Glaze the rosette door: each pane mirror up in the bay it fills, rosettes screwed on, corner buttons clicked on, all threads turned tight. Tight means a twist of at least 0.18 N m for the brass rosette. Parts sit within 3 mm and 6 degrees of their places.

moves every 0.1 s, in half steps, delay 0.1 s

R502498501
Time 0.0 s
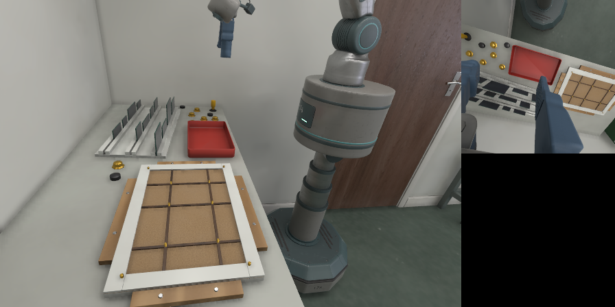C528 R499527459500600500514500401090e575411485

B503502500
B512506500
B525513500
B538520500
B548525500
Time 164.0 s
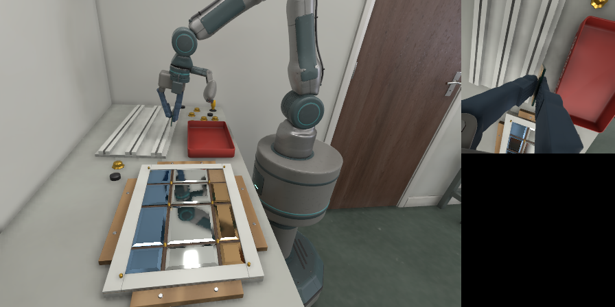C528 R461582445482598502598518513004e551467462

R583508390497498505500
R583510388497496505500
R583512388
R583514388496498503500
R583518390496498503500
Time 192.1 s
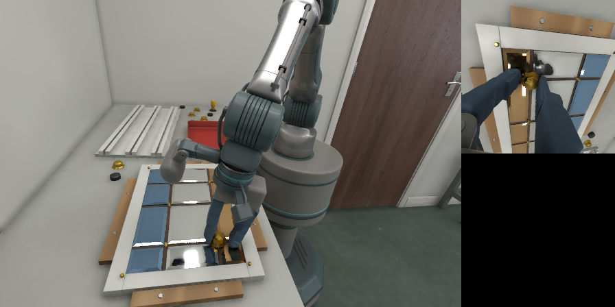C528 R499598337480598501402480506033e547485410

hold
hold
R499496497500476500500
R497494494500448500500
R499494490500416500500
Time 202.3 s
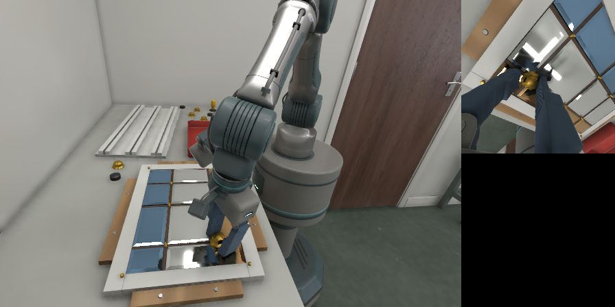C528 R501599340487598515436480574033e544489406

R500498500500496500500
R502498501
hold
hold
R503498504500518500500
R504498505500542500500
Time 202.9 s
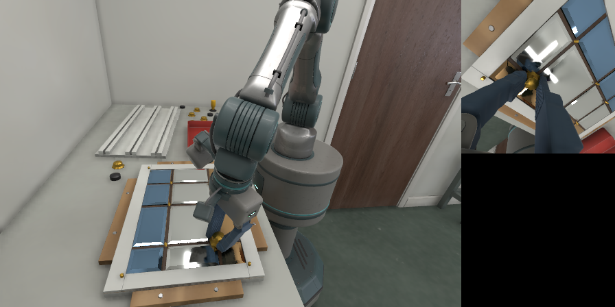C528 R501599339487598515435480573022e544489406

R509498505500574500500
R511498504500600500500
R514498503500618500500
R515498501500622500500
R514498499500624500500
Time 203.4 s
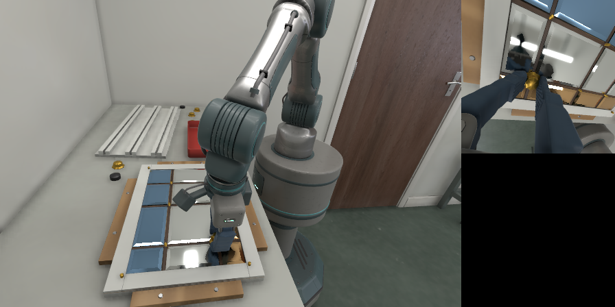C528 R503599340501598520503480598022e541493404

R514498496500624500500
R513498493500624500500
R511498492498622499500
R509498491498622499500
R506498489498622499500
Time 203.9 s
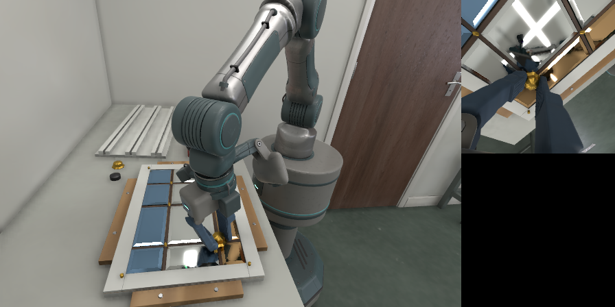C528 R506599338516598511582480554022e538492406

R504498489500622500500
R501498489501622498500
R499498490499622497500
R496498491498622499500
R495498493498622499500
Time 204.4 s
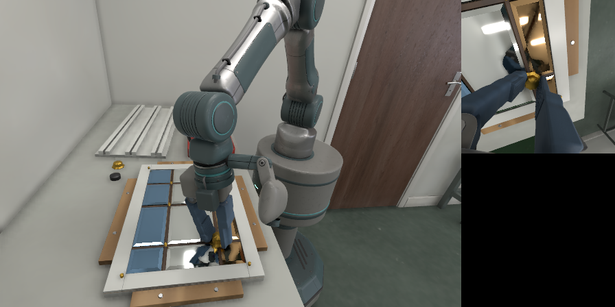C528 R505599335516598489582480446022e539486412

R492498493498622499500
R490498497498620499500
R491498500498618499500
R490498501498616499500
R491498504498614499500
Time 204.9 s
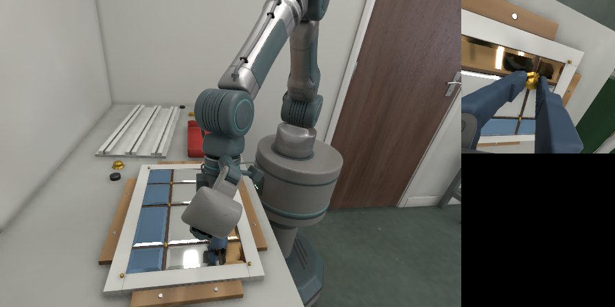C528 R503599334499598481495481402022e544483416

R492498507498612499500
R493498508498610499500
R495498509500612500500
R496498511500616500500
R498498512500612500500
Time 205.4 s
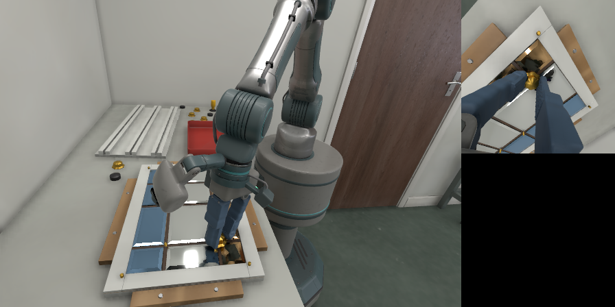C528 R500599335483598490416481449022e547483413

R499498511499594502500
R501498507499566502511
R503498504499534502500
R502498501500512500500
hold
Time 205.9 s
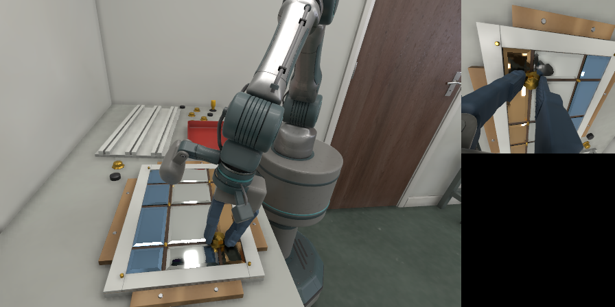C528 R499599337480598501402480506033e547485410

R504498502
hold
hold
R500496500500474500500
R498494495500446500500
R499494490499414502500
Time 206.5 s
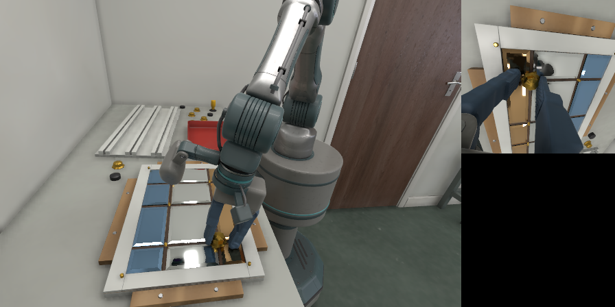C528 R499599337480598499402480496033e547485411

R504496489499392502500
R508496489500384500500
R513496489500386500500
R514498492500386500500
R515498494499386502500
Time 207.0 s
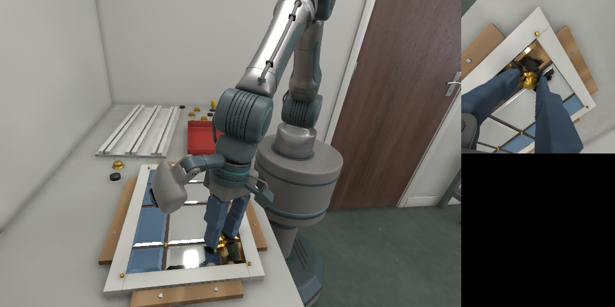C528 R501598333488598484443481420033e545483415

R517496498498386499500
R518496501498384499500
R519498503500382500500
R519498508500378500500
R517498511500376500500
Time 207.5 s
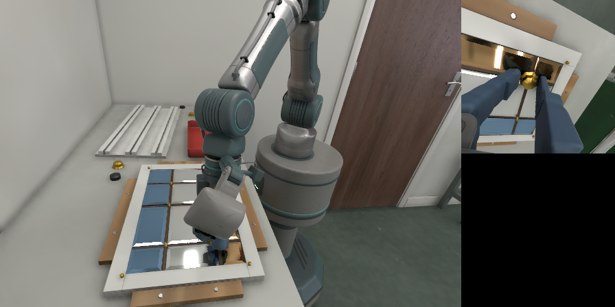C528 R505598333507598482537481409033e541485414

R513496514500376500500
R512496516500376500500
R508498518500376500500
R505500521501376498500
R500498521500376500500
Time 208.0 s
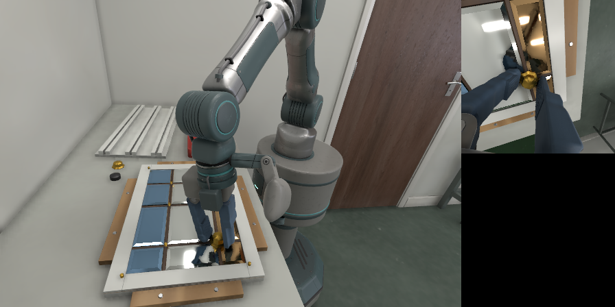C528 R507598336519598495596481479033e538488410

R497498519502376501500
R495496518502376501500
R490498515502378501500
R486498513500378500500
R486498508500390500500
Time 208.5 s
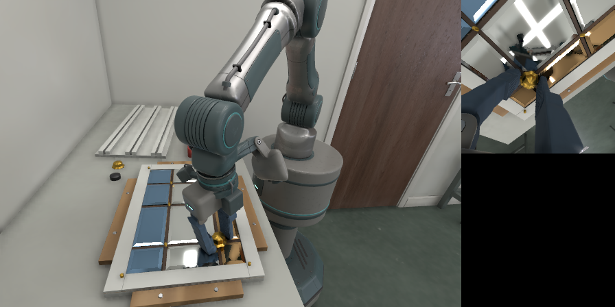C528 R505598340512598516556480580033e539492405

R489498503502412501500
R494500499501444503467
R498500499499474502500
hold
R501498503500500500500
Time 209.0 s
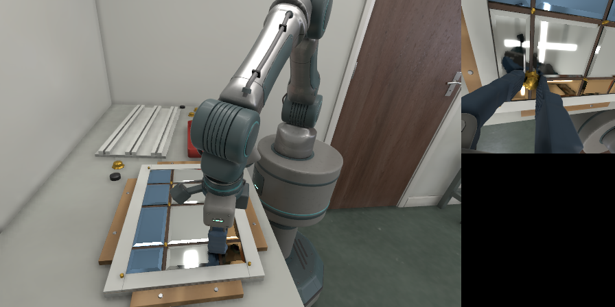C528 R503599340501598520505480598023e541492404

hold
hold
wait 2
R504498502500522500500
R506498501500548500500
R510498499500580500500
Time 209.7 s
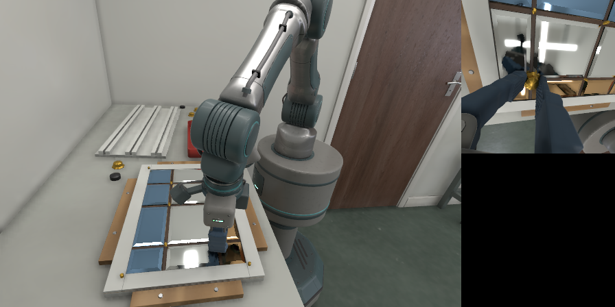C528 R504599340503598520514480597023e540493404

R511498497500602500500
R512498495500614500500
R511498492500618500500
R509498491500618500500
R507498490498618499500
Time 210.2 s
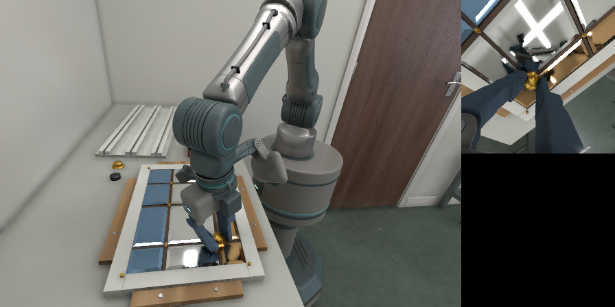C528 R506599338517598510585480549023e537492406

R503498490498616499500
R503498490498612499500
R501498494501588498500
R502498496499560497500
R501498498498544499500
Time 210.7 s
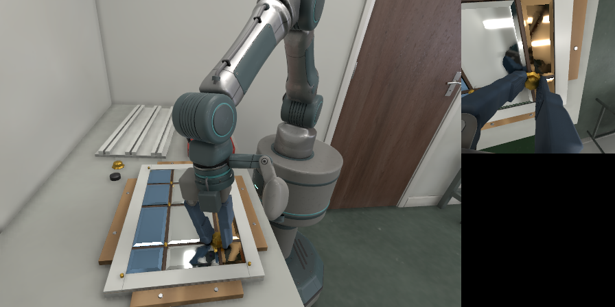C528 R506599335518598493592481466022e538488411

R501498498498540499500
R501498498498540499500
R501498498499542497500
R499498497499554497500
R497498496498568499500
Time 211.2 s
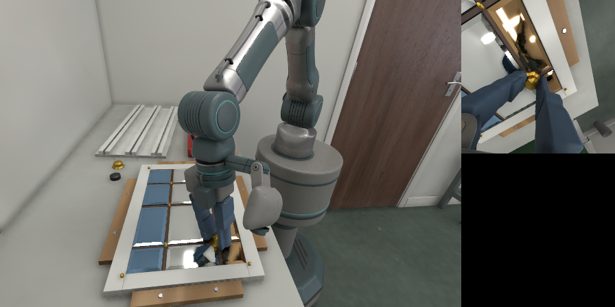C528 R505599335515598487575480436022e539486413

R497498496498572499500
R498498499498564499500
R500498500498546499500
R502498501498530499500
R502498501498522499500
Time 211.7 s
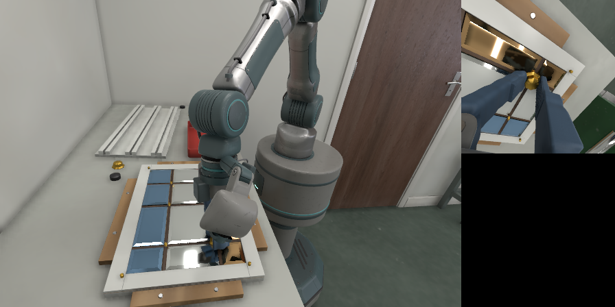C528 R504599334506598482534480408022e541484415

R502498501498520499500
R502498501498520499500
R502498501498522499500
R500498500498536499500
R500498500498550499500
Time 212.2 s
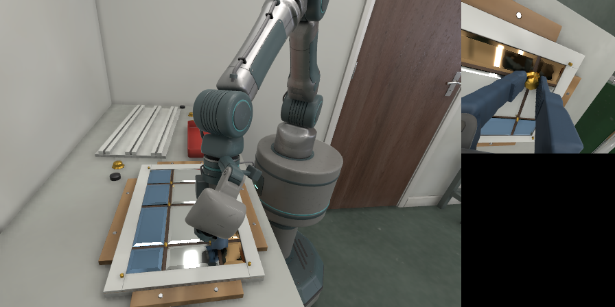C528 R503599334503598481519481404022e542484415

R497498501498558499500
R497498501498558499500
R502498501500498500500
hold
hold
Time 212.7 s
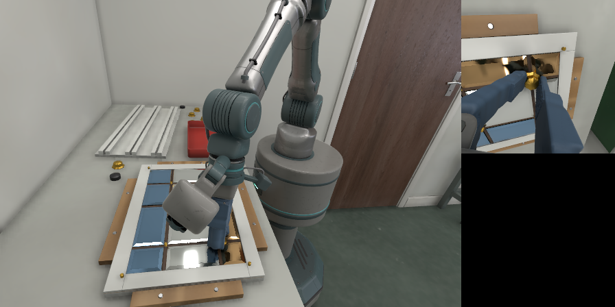C528 R502599334498598481491481402022e543483415

hold
hold
R502498501500506500500
R501498503500512500500
R501498503497512501500
hold
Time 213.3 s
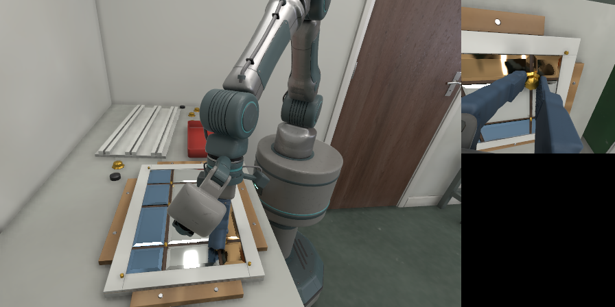C528 R502599334498598481490481402022e543483415

hold
hold
R501498503500510500500
R499498502500516500500
hold
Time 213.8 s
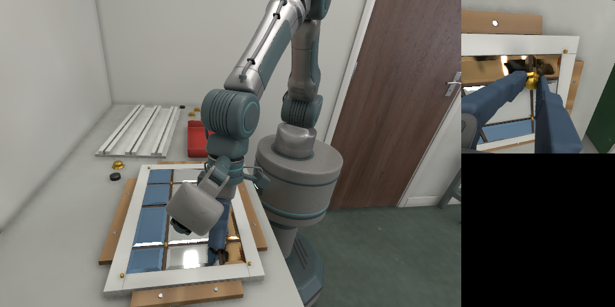C528 R502599334497598481484481403022e544483415

R502498501498506499500
hold
hold
R502498501499502502511
R502496501
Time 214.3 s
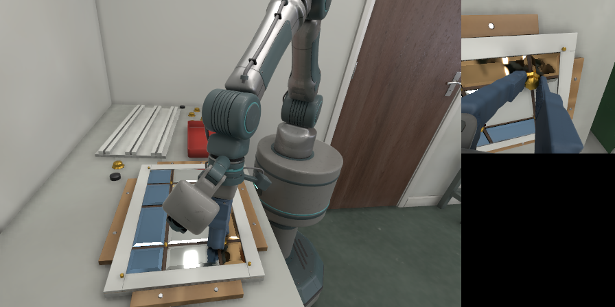C528 R502599334496598481481481404022e544483415

hold
hold
hold
hold
R501494503
R501484503
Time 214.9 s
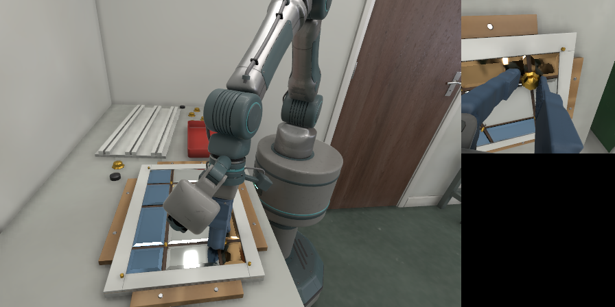C528 R502599333495598481480481404034e544483415

R500470504498498499503
R495454527498488499500
R488446555500476500505
R483446591500466500500
R477452613500462500500
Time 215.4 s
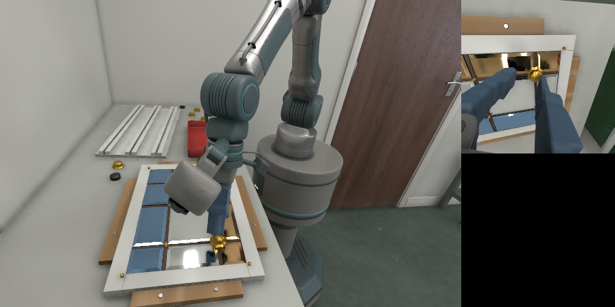C528 R501592338497598480488480403041e545479421

R476468628500466500500
R473482633500474500500
R474494636500478500500
R473498638500480500500
R473500638502482501500
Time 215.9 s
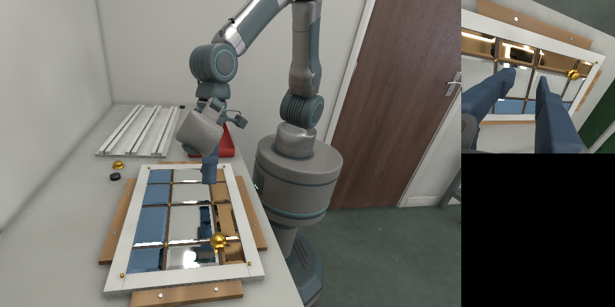C528 R494585372503598479516478404041e549469444

R473500638503482499500
R473500638503482499500
R473500638502480501500
R473500638502480501500
R473498638503482499500
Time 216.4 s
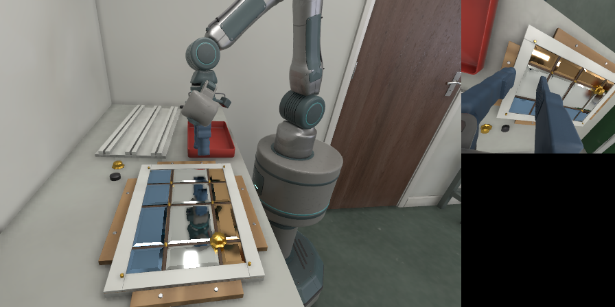C528 R488585406506597479532478408041e552467457

R471500637503482499500
R471500637502482501500
R473500638502480501500
R473500638504480500500
R471500637504482500500
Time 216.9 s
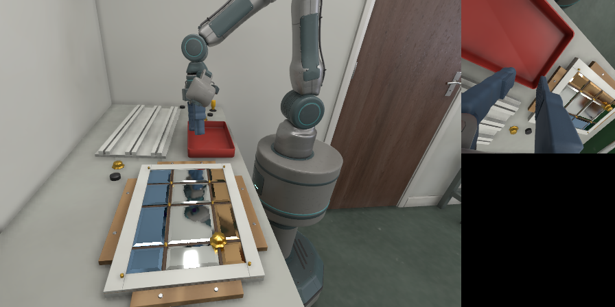C528 R481585439510597479547477415041e551466464

R471500637503482499500
R470500639503482499500
R472504640503480499500
R474514636504474500500
R474526632504466502500
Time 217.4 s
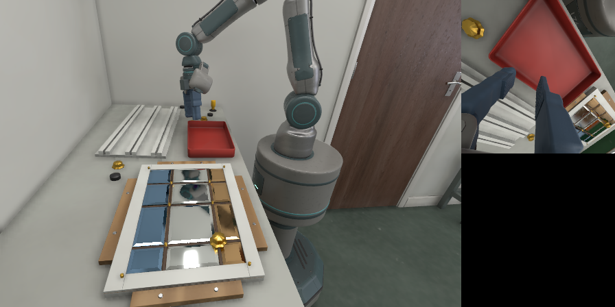C528 R474585473514597481560476424041e541469473

R474538618502462501500
R480544600503464499500
R487544566503474499500
R494536531
R500520509504496500500
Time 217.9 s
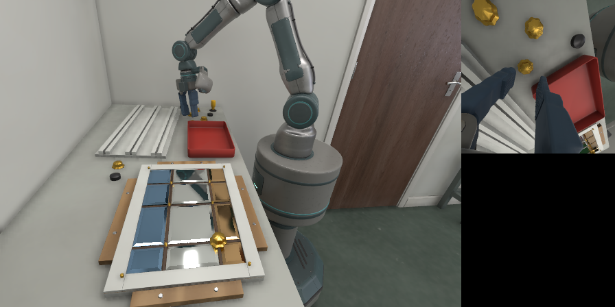C528 R469595497518597485578476443041e529475482

hold
hold
R501498498500500500500
hold
hold
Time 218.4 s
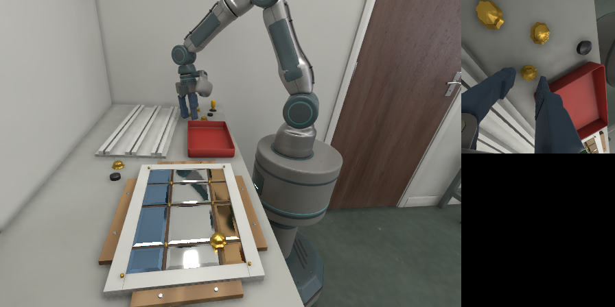C528 R469597498518597486579477443041e529475482

hold
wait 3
R504506505502506501490
R507516508502510501500
R507524508502510501500
R503524504
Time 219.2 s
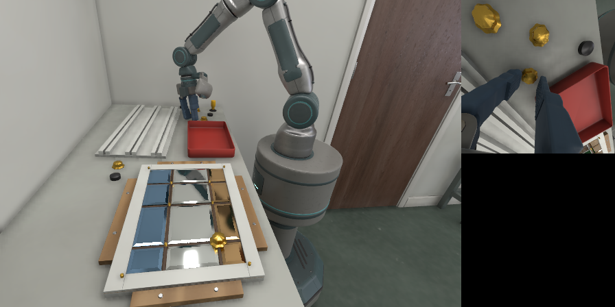C528 R470599499518597486576478439031e528476483

R500518500
R501508498499500502489
hold
R503500499500500500500
hold
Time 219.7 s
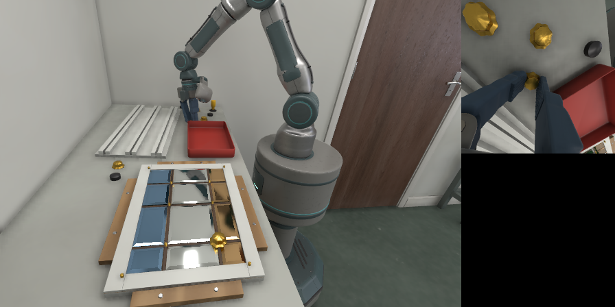C528 R470603499517597486576478438023e526477484

R501496498500500500496
R501486498
R503470499
R504450497
R502438492500494500500
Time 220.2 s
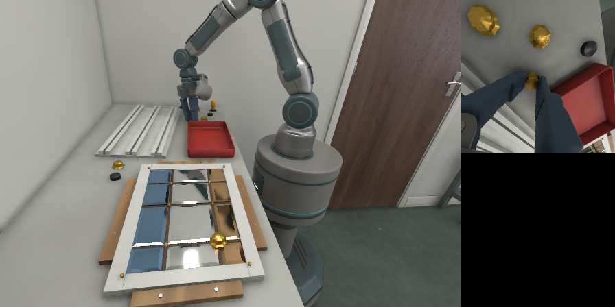C528 R470598499517598486576478438023e529475483

R504442468500470500500
R506452442501444498500
R508460411503418499500
R507466390502404501500
R509476375500400500500
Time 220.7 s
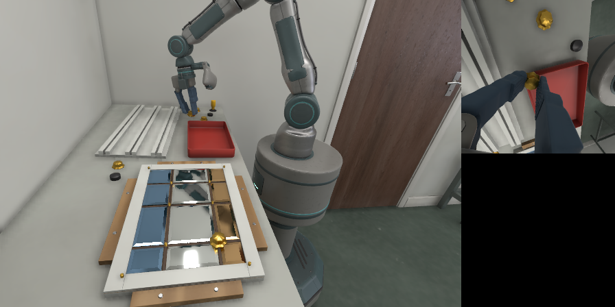C528 R470587483521598497596478484023e536471473

R508486368498404499500
R506494367498406499500
R506498367498408499500
R505498366500410500500
R504498363500412500500
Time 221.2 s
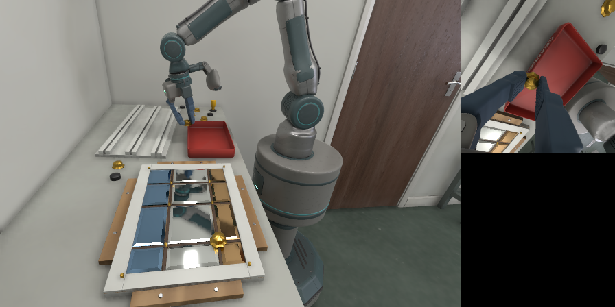C528 R471585450518597515577477560023e538470459

R504498363498410499500
R506500364498410499500
R503500365497410501500
R503500365497408501500
R502504367498404499500
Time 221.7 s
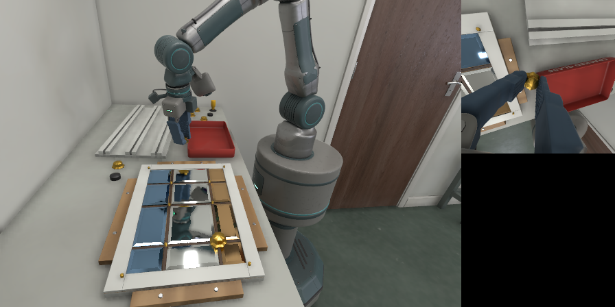C528 R472585416502597524512476596023e539472445

R501512373498400499500
R500516386497404501500
R501516407497416501500
R500520441497444501500
R498522470497470501500
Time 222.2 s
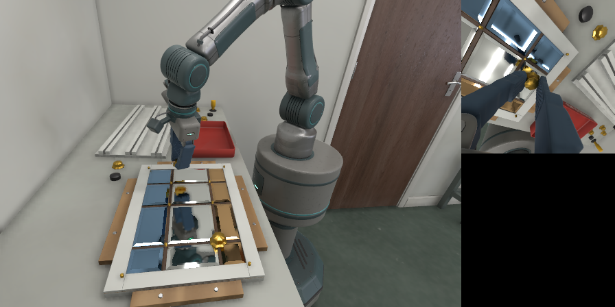C528 R472589390486597520443476579023e539475434

R499516490497488501500
hold
hold
hold
R501498503500502500490
hold
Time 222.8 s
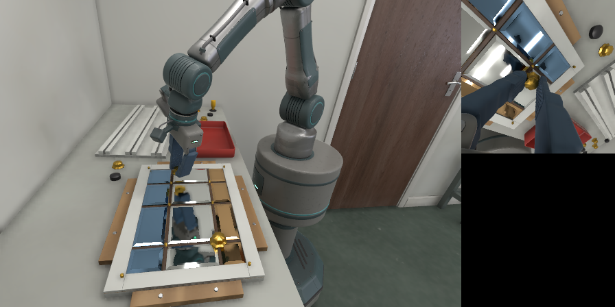C528 R472591389485597518439477576023e538476433

hold
hold
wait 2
R496500498
R491504495498498499500
R482512490
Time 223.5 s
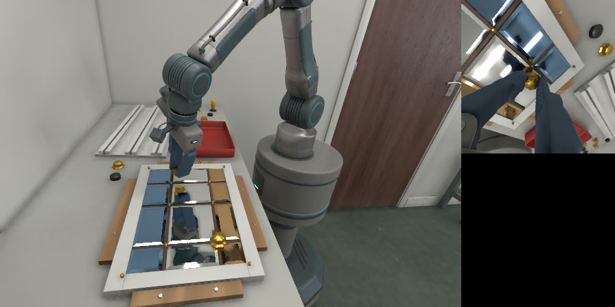C528 R471592388485597518439477576022e537477432

R477516488498500499500
R483516489
R491512495
R500508500
R501506503
